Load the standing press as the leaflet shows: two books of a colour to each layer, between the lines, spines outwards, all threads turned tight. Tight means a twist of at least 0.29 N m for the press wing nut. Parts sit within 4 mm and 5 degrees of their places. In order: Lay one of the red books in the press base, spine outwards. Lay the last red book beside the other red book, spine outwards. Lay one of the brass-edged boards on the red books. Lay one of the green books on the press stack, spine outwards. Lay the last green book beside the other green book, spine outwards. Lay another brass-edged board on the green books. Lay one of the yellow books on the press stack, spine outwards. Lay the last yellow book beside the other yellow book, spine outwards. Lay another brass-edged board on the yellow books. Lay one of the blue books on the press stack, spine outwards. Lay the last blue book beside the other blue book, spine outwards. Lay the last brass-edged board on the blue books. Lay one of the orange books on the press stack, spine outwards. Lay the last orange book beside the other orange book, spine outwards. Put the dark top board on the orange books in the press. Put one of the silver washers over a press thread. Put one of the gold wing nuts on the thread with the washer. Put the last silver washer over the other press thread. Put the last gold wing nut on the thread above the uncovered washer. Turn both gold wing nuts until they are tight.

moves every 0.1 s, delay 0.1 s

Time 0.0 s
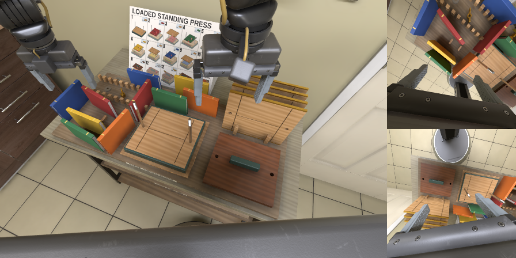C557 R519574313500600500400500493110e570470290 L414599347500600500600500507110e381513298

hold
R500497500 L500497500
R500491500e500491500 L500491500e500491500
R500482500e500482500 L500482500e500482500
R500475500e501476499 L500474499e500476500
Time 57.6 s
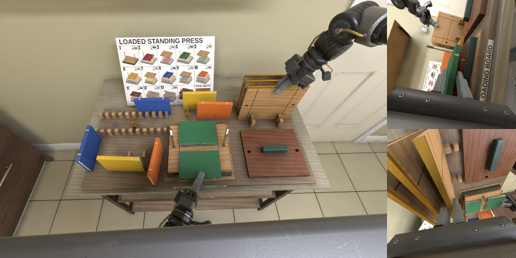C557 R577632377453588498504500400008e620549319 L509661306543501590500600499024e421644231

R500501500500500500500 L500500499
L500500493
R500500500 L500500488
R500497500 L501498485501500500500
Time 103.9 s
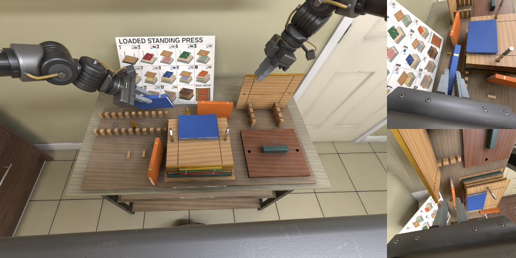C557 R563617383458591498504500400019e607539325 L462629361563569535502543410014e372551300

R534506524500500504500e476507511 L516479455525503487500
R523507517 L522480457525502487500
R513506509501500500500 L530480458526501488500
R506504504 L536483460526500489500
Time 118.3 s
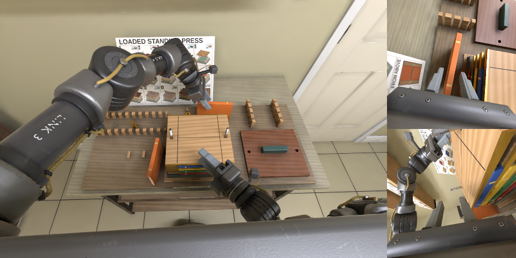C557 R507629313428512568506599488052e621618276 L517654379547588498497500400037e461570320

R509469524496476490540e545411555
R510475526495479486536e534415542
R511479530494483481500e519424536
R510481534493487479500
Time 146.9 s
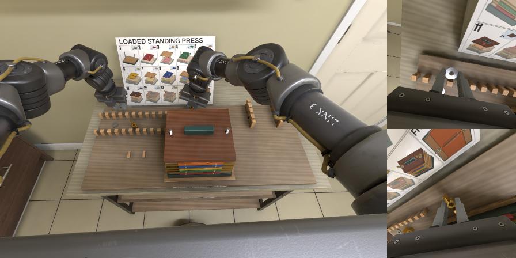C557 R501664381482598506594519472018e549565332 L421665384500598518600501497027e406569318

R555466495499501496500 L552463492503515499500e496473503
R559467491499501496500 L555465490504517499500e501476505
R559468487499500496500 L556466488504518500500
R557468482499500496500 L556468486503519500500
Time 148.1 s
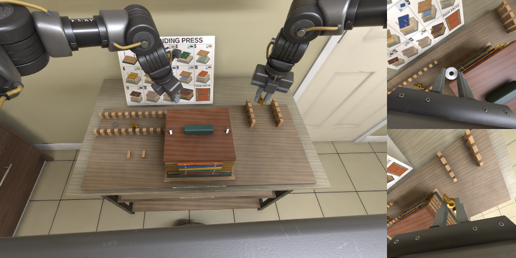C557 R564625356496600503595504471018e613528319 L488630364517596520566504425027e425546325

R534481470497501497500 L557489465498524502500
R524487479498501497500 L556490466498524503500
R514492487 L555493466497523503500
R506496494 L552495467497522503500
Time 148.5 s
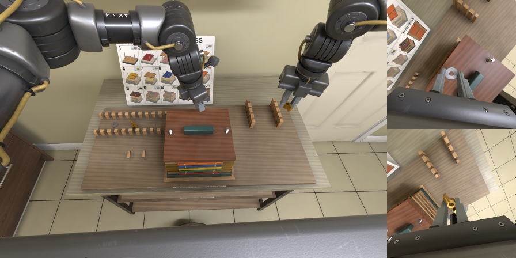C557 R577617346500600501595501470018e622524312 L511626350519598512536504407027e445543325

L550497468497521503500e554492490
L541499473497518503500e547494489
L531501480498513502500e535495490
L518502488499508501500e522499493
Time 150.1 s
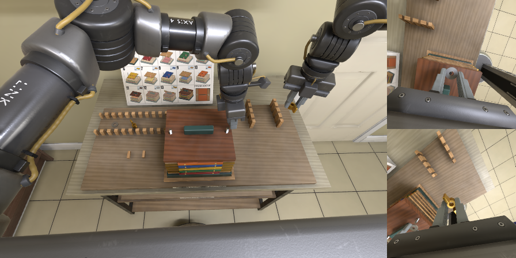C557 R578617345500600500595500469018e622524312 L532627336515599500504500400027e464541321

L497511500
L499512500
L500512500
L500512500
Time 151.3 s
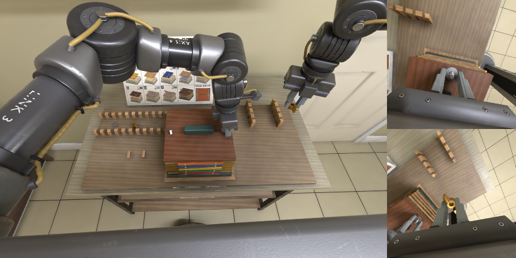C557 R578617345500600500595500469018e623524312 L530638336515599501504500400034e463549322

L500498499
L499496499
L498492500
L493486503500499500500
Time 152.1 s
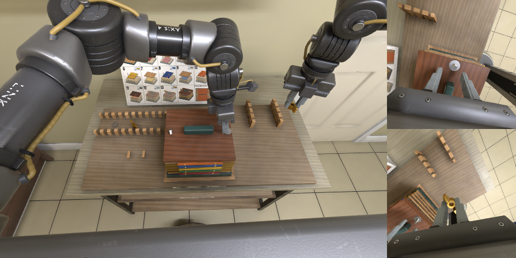C557 R578617345500600500595500469018e622524312 L524630338515599500508499400044e457544323

L442490518496486502500
L438498517497485502500e450493503
L436505517498484503500e452491500
L436511516498484503500e453496498
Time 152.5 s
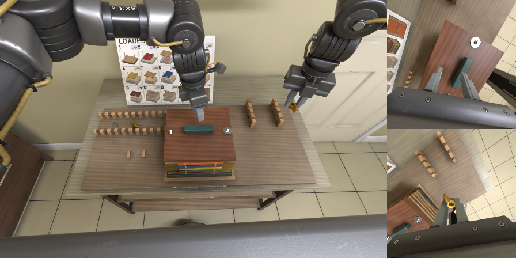C557 R578617345500600500595500469018e623524311 L498625346512599499530495405044e433539325

L437515514498485503500
L437518515499484503500
L438522514499485503500
L439525514499485503500
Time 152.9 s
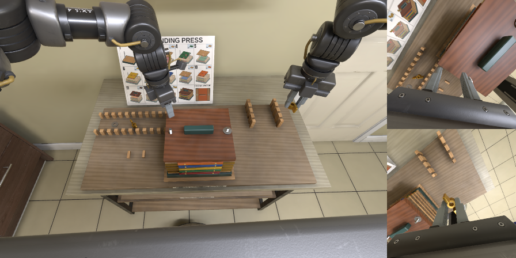C557 R578617345500600500595500469018e623524311 L473632352509600499551495414044e415542323

L440527515499485502500e466515492
L442528515500485502500e470514492
L441529515500484503500
L442531515500484503500
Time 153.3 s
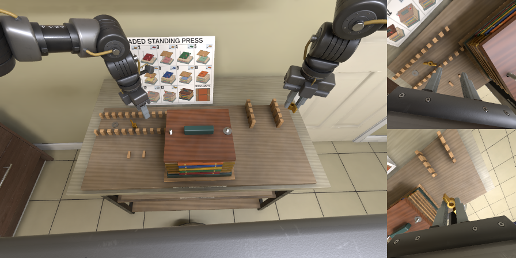C557 R578618345500600500595500469018e623524312 L448644358506600499568495427044e403550319

L443532515500485503500
L445532516500485503500
L449531515501486503500
L457528512501488503500
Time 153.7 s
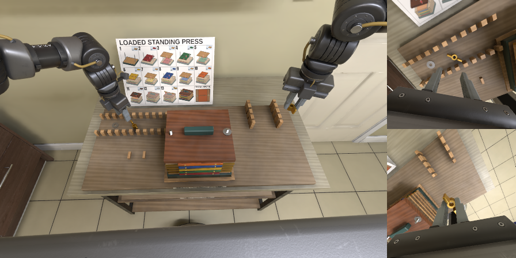C557 R578618345500600500595500469018e623525312 L428656363503600499581497441044e398558317

L467522510501491502500
L481515506500495501500
L491509503
L497504501501499501500
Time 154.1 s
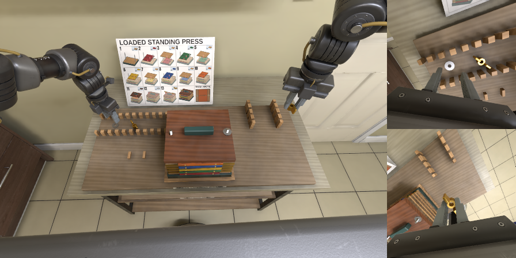C557 R578618345500600500595500469018e623525312 L413666367500600499588499453044e399566316

hold
hold
R494500498500497500500 L500504500
R486501496500494500500 L500510500
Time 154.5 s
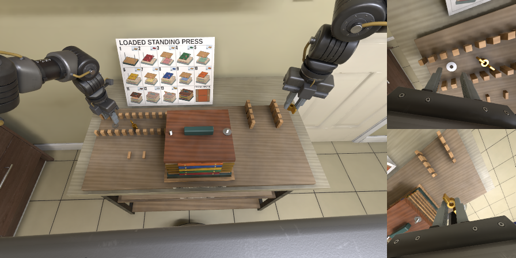C557 R578618345500600500595500470018e622525312 L412667367499600500588501453044e398566316

R473503493499488500500 L501519500500500499500
R461504491499482500500 L500524500
R447506487500476500500 L500521500
R439507485500473500500e453498526 L499515500500500500475
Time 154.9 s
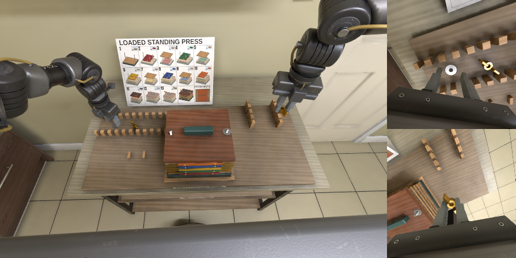C557 R565619342500600500599500489018e612525319 L412675367500600500588500453044e401572316

R436508483500472500500e446499526 L500508500
R439508484500472501500e446500522
R449509485500476501500e454505517
R461507489500482501500e463504511
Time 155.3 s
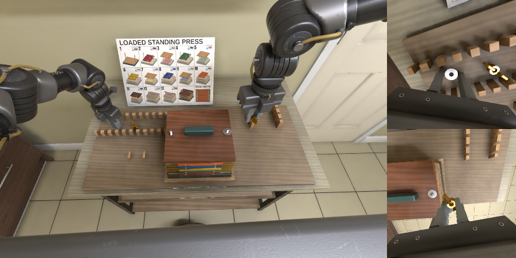C557 R541623335501600500596499528018e591525328 L412678367500600500588500453027e403574316

R476506493500489501500e476506507
R489505497500495500500e488504504 L501499500
R496503499500498500500
hold
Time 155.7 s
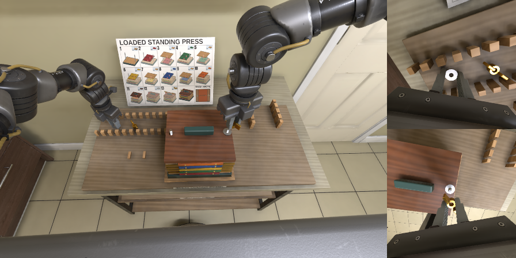C557 R532625333500600500591500541018e585526330 L413678367500600500588500453027e403574316

L500495500
L500490499
L505481497500502500500
L512474494500505500500
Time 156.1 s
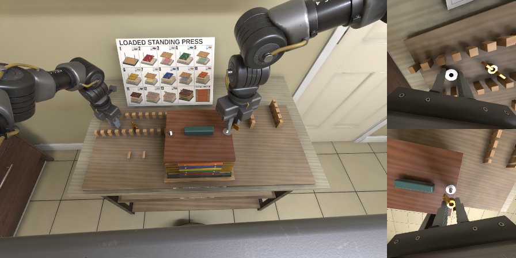C557 R531626333500600500591500542018e584526330 L412676367500600500588500453027e402573316

L523467490500509500500
L534464486500513500500
L544462481499518500500e500470504
L550462478499520500500e508470508
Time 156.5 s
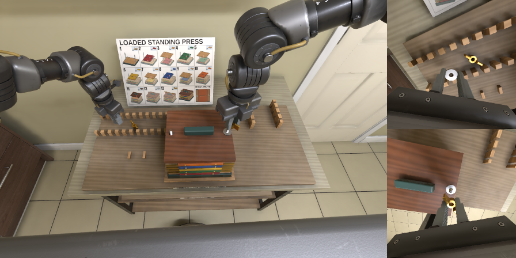C557 R531626333500600500591500542018e584527330 L423661363500600501580500441027e397560316

L553464477499521500500e513472507
L554463477500521500500
L554463476499521500500
R500499500 L553464476499520500500
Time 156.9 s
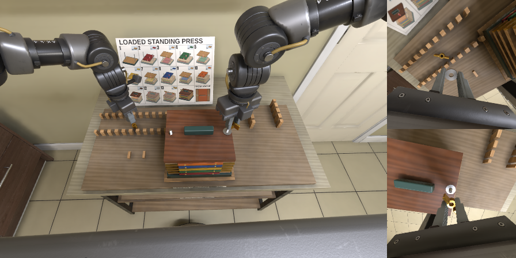C557 R531625332500600500591500542018e584526330 L445645354500600501559501420027e403548320

L554466475499521500500e533472509
L555468474500522500500e539465508
L554472473499523500500e540468506
L551477473499523500500
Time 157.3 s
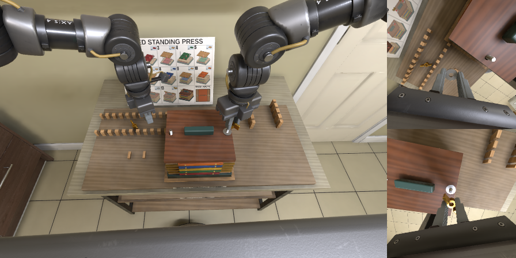C557 R531626333500600500591500542018e584527330 L467633344500600501533501406027e418537323

L543484476499520500500
L533491481499516500500
L521497488499511500500
L510500494
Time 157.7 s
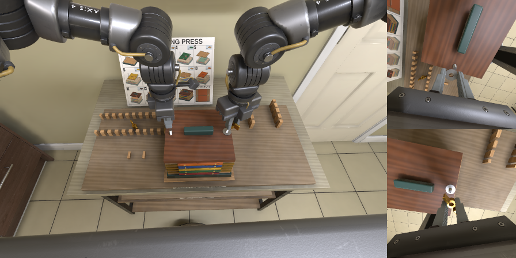C557 R531626333500600500591500542018e584526330 L482627336500600500509500400027e428533324

L504501498500502499500
hold
hold
hold
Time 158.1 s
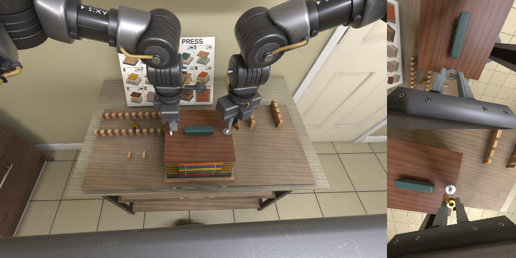C557 R531626333500600500591500542018e584526330 L485627334500600499503499400027e430534324

hold
L496502499
L493504499501500501500
L491505499
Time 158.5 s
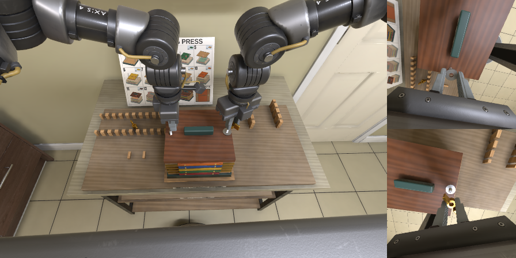C557 R531626333500600500591500542018e584526330 L484628334500600500504500400027e429534324

L492506499
L495508499
L498511500
L500512500
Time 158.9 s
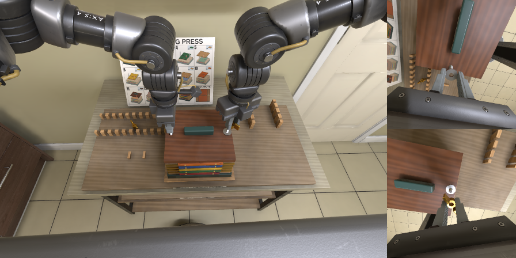C557 R531626333500600500591500542018e584526330 L482630334499600500503500400027e428535324

L501512500
L500513500
L500513500
L500512499
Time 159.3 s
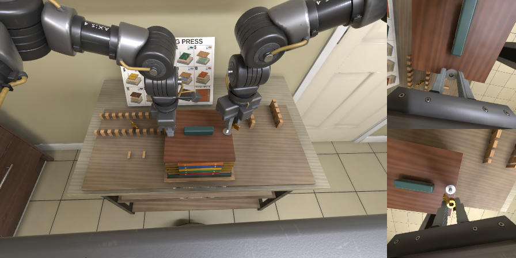C557 R531626333500600500591500542018e584526330 L482636334499600500503500400027e428540325

L500510499
L500507500
L500504500500500500517
hold
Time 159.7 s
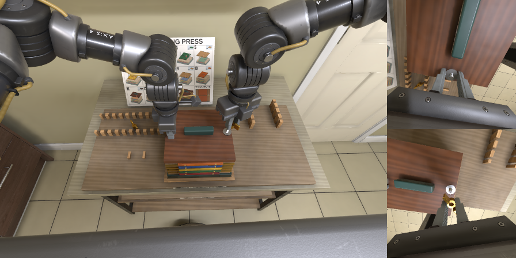C557 R531626333500600500591500542018e584526330 L482640334499600500503500400027e429543325

L500499499
hold
L500498500
L500496500
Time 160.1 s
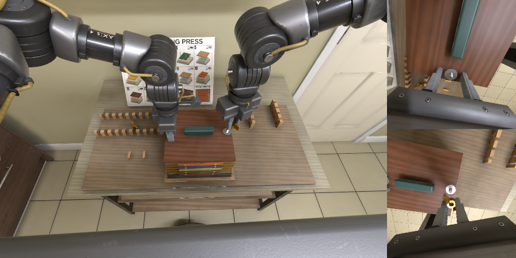C557 R531626333500600500591500542018e584526330 L482639334499600500503500400044e428543325

L499493501e500491499
L496491502500502500500
L491491506500505500500
L483494511500511500500
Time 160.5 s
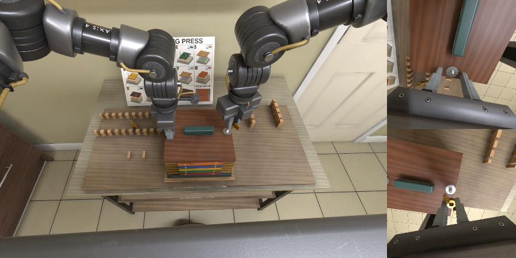C557 R531625333500600500591500542018e584526330 L480636335499600500500500400044e427539325

L474499517500516500490
L465509523500521500500
L459518528500524500500
L456525530500526500500
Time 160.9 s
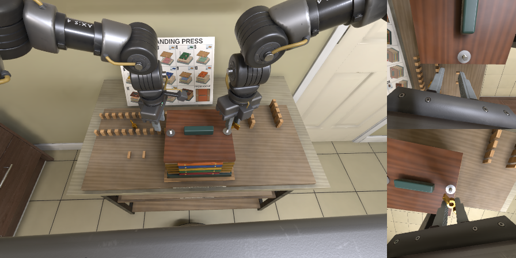C557 R531625333500600500591500542018e584526330 L467639344499600500473500404034e418539323

L456527530500527500500e480509497
L457529529500527500500
L458531529500527500500e487520499
L460532527500526500500e489527499
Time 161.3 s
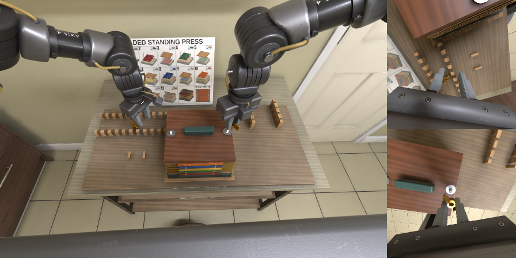C557 R531626333500600500591500542018e584527330 L449652356500600500439500421034e412546322

L463532525501524500500e491531499
L471528520501520500500e495527498
L479522514501515500500e498522499
L488514508500509500500e500517499
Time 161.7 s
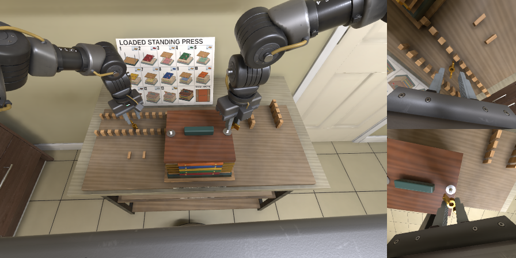C557 R531625332501600500591500542018e584526330 L437663364500600500419500442034e410556321

L494508504500505500500e500511499
hold
L500501500
L500500500
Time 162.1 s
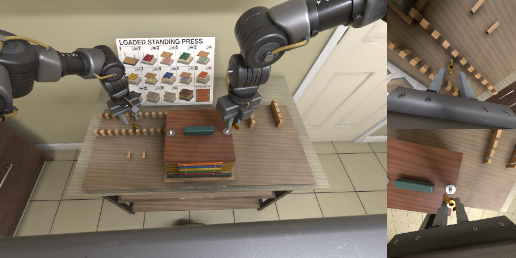C557 R531625333500600500591500542018e584526330 L435665365500600499416500445034e410559321

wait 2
R499502503
R498505506
R497507508
R497507507
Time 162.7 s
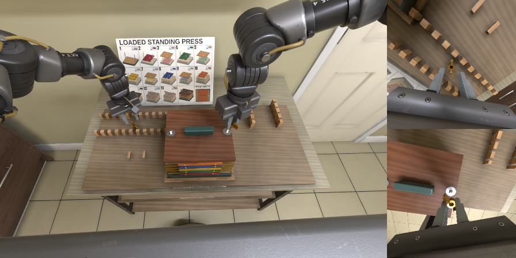C557 R531627335500600500591500542018e583528330 L435665365500600500416500445034e410559321

R498509504
R499511501501500501500
R500512500
R500512500
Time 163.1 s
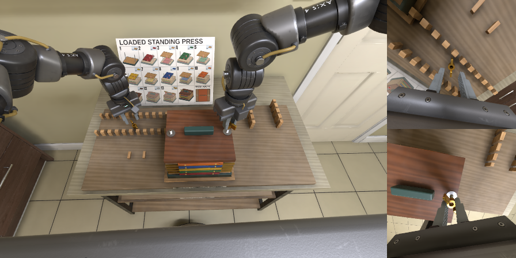C557 R530632336500600500591500542018e583531331 L435665365500600500416500445034e410559321

R500511500
R499510500 L500501500
R500508500 L500505500
R500506500500500500540 L500512500
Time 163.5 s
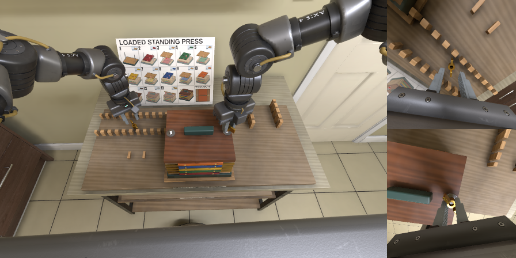C557 R530636336500600500591500542018e582535332 L435665365500600500416500445034e410560322

R500503500500500500540 L500521500501500500500
R500500500500500500540 L500527500
R500499500500500500535 L499524499
L500516499500500500475
